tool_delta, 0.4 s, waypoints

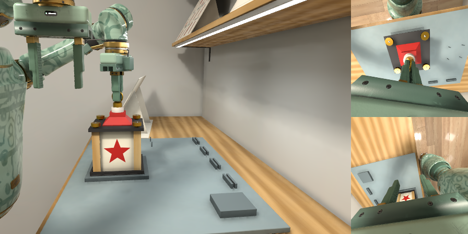R -200 30 477, 0 100 0, -99 0 -16, 55. L -165 92 790, 0 100 0, 23 0 97, 3. Base. Camera 322, 0 18 98, 100 -2 0

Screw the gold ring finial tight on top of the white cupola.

R500500500 L502500500500500556497 B500500500
